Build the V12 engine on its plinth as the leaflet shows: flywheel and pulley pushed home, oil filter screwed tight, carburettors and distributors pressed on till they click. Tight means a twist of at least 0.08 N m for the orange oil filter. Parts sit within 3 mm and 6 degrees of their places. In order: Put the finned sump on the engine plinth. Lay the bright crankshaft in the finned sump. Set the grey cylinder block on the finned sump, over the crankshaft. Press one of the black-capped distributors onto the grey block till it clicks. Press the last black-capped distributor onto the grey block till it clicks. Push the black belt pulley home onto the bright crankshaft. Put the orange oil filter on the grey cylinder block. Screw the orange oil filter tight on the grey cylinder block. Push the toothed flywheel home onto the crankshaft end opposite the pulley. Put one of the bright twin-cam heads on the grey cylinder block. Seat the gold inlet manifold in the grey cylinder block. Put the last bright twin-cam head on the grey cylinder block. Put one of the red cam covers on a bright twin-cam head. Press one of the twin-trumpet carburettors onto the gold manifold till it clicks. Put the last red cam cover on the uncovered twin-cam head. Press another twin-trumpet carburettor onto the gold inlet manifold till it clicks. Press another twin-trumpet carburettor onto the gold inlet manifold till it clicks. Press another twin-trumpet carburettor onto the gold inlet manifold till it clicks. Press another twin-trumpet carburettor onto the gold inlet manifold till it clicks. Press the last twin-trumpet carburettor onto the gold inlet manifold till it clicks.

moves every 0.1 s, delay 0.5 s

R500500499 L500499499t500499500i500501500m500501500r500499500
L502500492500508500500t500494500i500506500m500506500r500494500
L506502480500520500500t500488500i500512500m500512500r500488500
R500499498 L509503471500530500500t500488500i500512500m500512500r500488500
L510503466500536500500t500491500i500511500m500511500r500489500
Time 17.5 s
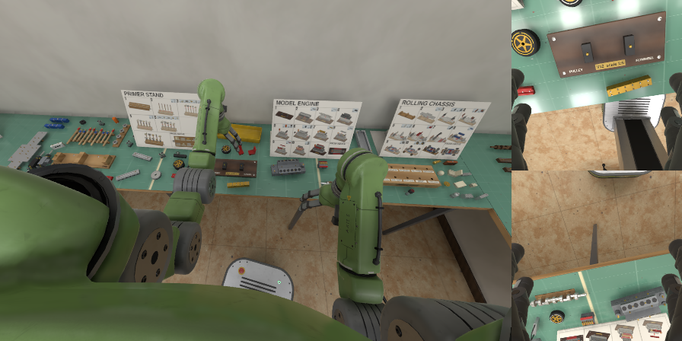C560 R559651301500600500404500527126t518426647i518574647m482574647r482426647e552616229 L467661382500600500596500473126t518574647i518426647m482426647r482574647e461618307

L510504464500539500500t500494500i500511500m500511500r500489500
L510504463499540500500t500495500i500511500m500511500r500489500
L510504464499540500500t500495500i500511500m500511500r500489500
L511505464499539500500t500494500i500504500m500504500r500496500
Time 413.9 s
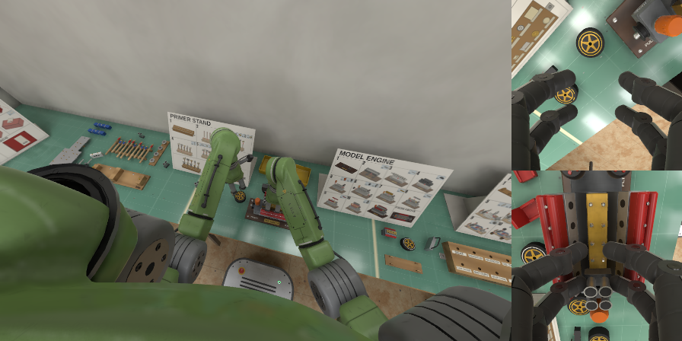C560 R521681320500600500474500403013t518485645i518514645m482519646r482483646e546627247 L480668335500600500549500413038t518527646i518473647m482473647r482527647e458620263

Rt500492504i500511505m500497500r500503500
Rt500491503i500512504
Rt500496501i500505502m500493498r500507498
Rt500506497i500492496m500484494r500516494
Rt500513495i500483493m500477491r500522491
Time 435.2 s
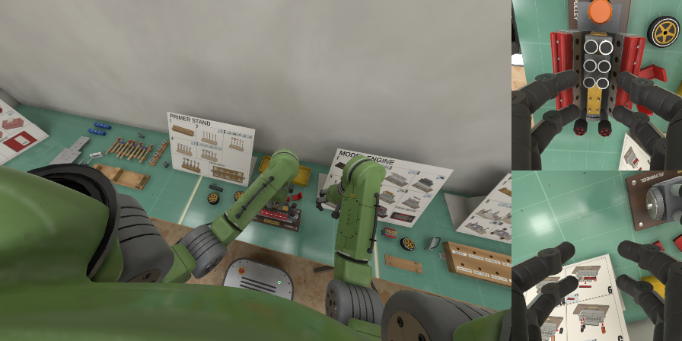C560 R571668309501600500414500551038t518473647i518527646m482527647r482473647e553628237 L518672320500600500515500599036t518526646i518474647m482474647r482525647e465629267

L459497514501479501500
L467498510501483501500
L477498507500489501500
L489498503500495501500
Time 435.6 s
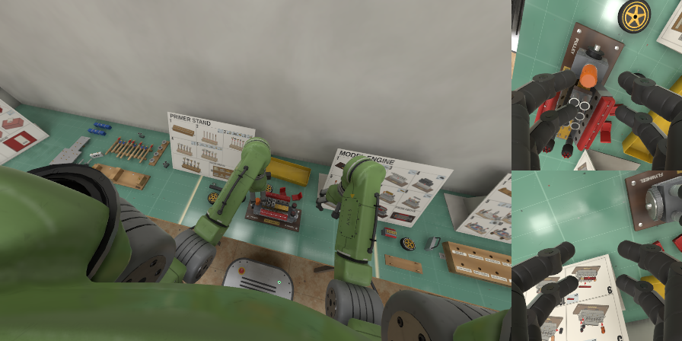C560 R571668309501600500414500551038t518473647i518527646m482527647r482473647e553628237 L498669328501600499480501598037t518526646i518473647m482473647r482527646e460627264

L497499500
hold
hold
hold
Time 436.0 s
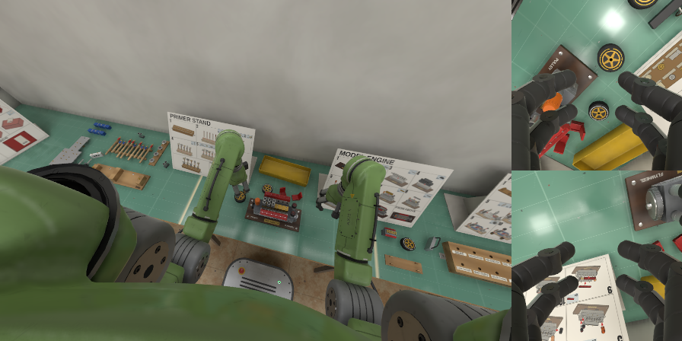C560 R571668309501600500414500551038t518473647i518527646m482527647r482473647e553628237 L483668333501600500455501589037t518526646i518473647m482473647r482527646e459626263

hold
B500502500
B500508500
B499515500
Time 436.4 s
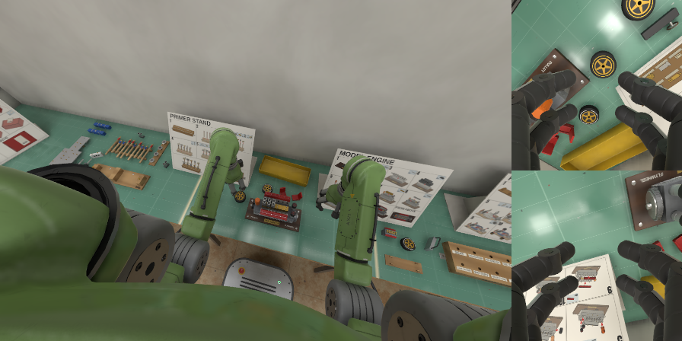C560 R571668309501600500414501551038t518473647i518527646m482527647r482473647e553628237 L480668334500600500451500587037t518526646i518473647m482473647r482527646e458626263

R497499500500500500500 B498521500
B498527500
B498534500
B498539499
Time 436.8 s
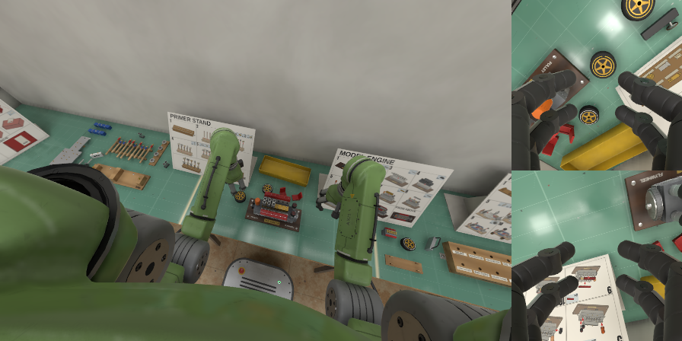C559 R571668309500600500414500551038t518473647i518527646m482527647r482473647e552628237 L480668335500600500451500587037t518526646i518473647m482473647r482527646e457626264

B497544499
B497549500
B497553500
B496557500
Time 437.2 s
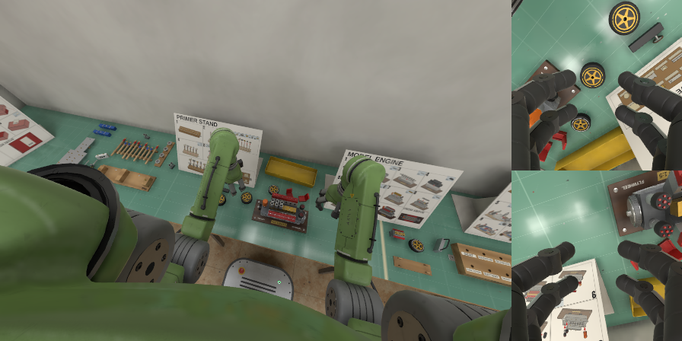C559 R571668309500600500414500551038t518473647i518527646m482527647r482473647e554628237 L480668335500600500451500587037t518526646i518473647m482473647r482527646e459626263

B496560500
B496563500
B496565499
B496565499
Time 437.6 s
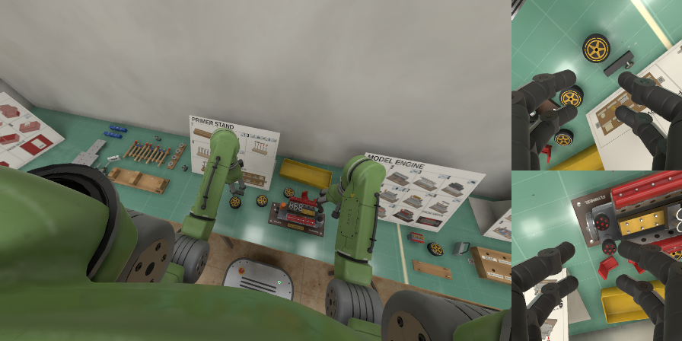C560 R571668309500600500414500551038t518473647i518527646m482527647r482473647e553628237 L480668334500600500451500587037t518526646i518473647m482473647r482527646e458626263

B496566500
B496566500
B496565500
B496563499
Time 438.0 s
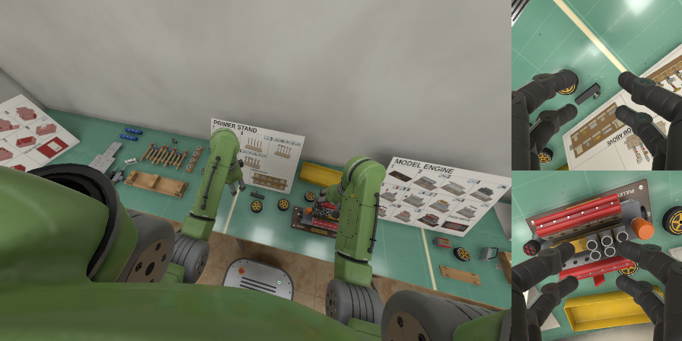C560 R571668309500600500414500551038t518473647i518527646m482527647r482473647e557628237 L480668334500600500451500587037t518526646i518473647m482473647r482527646e462626263

B496561499
B496558500
B496555500
B496551500
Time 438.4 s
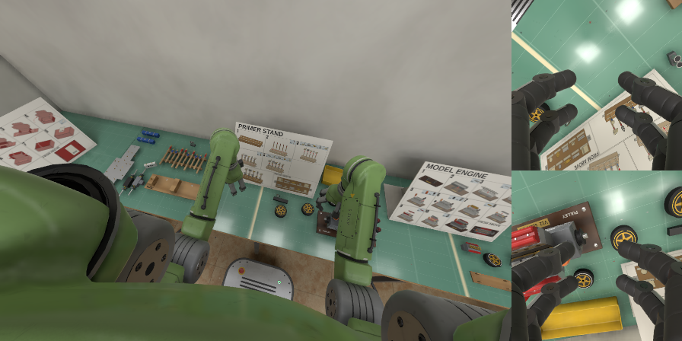C560 R571668309500600500414500551038t518473647i518527646m482527647r482473647e557628236 L480668334500600500451500587037t518526646i518473647m482473647r482527646e462626263

B497546500
B498541500
B498536499
B498530499
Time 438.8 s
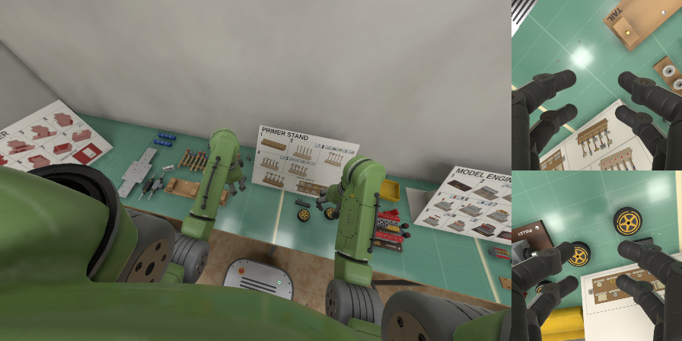C560 R572668309501600500414500551038t518473647i518527646m482527647r482473647e557628236 L481668334500600500451500587037t518526646i518473647m482473647r482527646e462626263

R502500498 B498524500
B499517500
B499510500
B500504500
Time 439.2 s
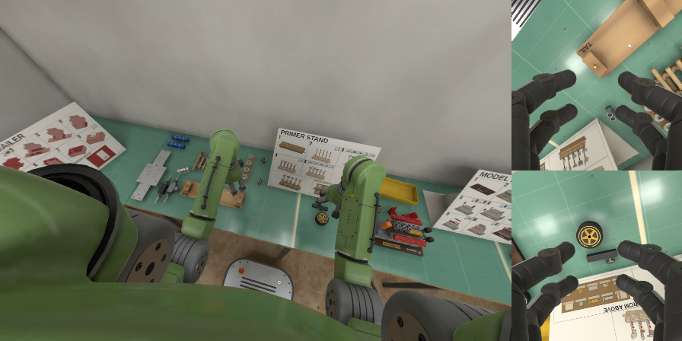C560 R572668309501600500414501551038t518473647i518527646m482527647r482473647e554628237 L481668334500600500451500587037t518526646i518473647m482473647r482527646e460626263

hold
hold
hold
hold
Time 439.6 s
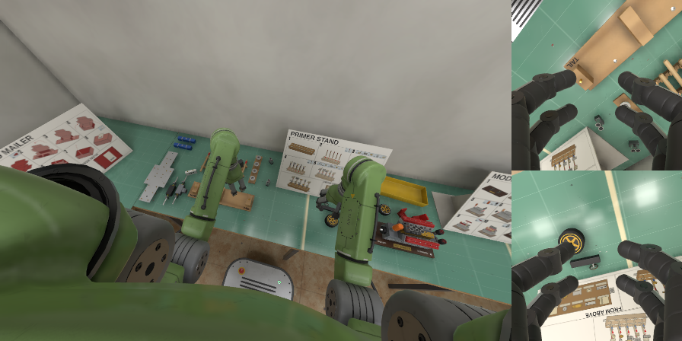C560 R572668309501600500414501551038t518473647i518527646m482527647r482473647e555628237 L481668334500600500451500587037t518526646i518473647m482473647r482527646e460626263

hold
R485503508500491500500
R472507518500481500500
R464509525500474500500
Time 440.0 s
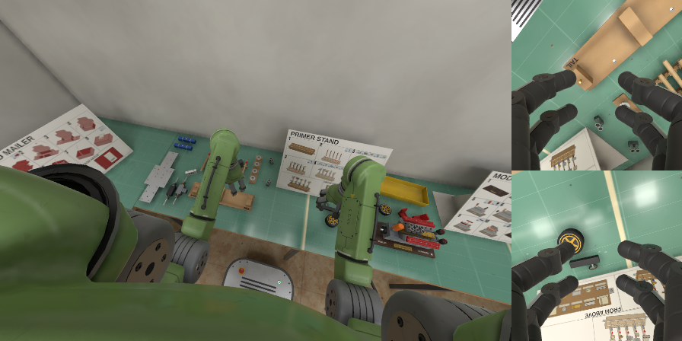C560 R571668309500600500414500551038t518473647i518527646m482527647r482473647e553628237 L480668334500600500451500587037t518526646i518473647m482473647r482527646e458626263

R460510528500471500500
R458511529501470501500
R457511528501470501500
R457510528501471501500
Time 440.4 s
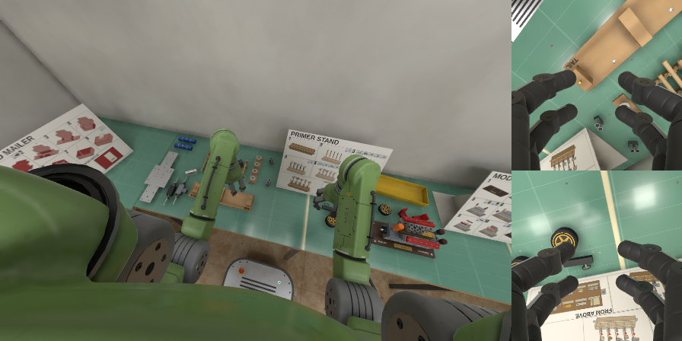C559 R568669312500600500410500543038t518473647i518527646m482527647r482473647e554628238 L481668335500600500451500587037t518526646i518473647m482473647r482527646e459626264

R457510529501470501500
R459512529501469501500
R462516531501469501500
R467521533501469501500
